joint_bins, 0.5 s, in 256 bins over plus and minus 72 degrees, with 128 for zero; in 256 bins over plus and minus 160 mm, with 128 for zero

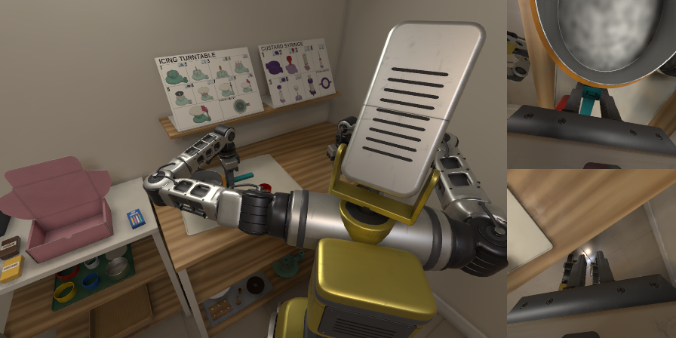R joints 100 5 -107 60 -73 82 -150, 538 -19 127, 0 0 -100, 37 -93 0, 20. L joints 53 79 -46 106 86 -99 152, 383 413 130, 0 0 -100, 79 61 0, 30. Torso joints 393. Base. Camera -326 133 725, 79 20 -58, 23 -97 -2

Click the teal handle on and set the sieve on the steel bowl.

128 128 128 128 128 128 128 47 132 128 126 128 129 127 128 0 128 128 128 128
